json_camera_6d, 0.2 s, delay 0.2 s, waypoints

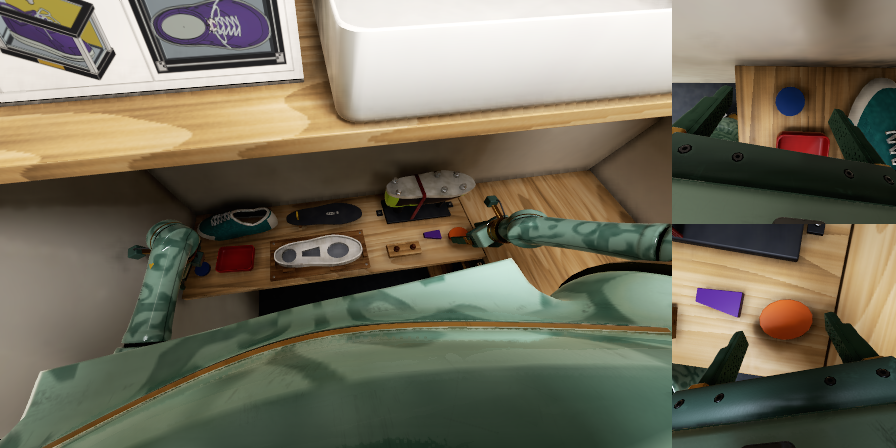R 430 29 737, -11 8 99, 87 -47 14, 88. L -427 123 651, -38 42 82, 7 -87 48, 110. Base. Camera 716, 0 -47 -88
{"right": {"position": [0.430, 0.029, 0.737], "rotation": [-0.478, -0.878, 0.017, 0.871, -0.471, 0.139], "gripper": 0.088}, "left": {"position": [-0.427, 0.123, 0.651], "rotation": [-0.920, -0.242, -0.307, 0.070, -0.875, 0.479], "gripper": 0.110}, "base": [0.000, 0.000, 0.000]}

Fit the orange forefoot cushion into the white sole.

{"right": {"position": [0.428, 0.024, 0.755], "rotation": [-0.343, -0.938, 0.057, 0.928, -0.328, 0.177], "gripper": 0.088}, "left": {"position": [-0.427, 0.122, 0.651], "rotation": [-0.920, -0.241, -0.308, 0.071, -0.877, 0.475], "gripper": 0.110}, "base": [0.000, 0.000, 0.000]}
